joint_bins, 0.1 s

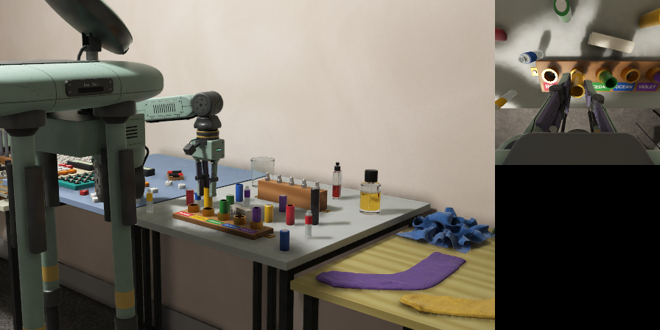R joints -61 105 62 136 59 97 105, 507 -58 92, 0 0 -100, -9 -100 0, 22. Torso joints 618. Base. Camera -848 -1199 512, 79 58 -19, 59 -80 0

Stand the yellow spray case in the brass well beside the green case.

127 127 129 131 131 126 127 1 128 128 128 128
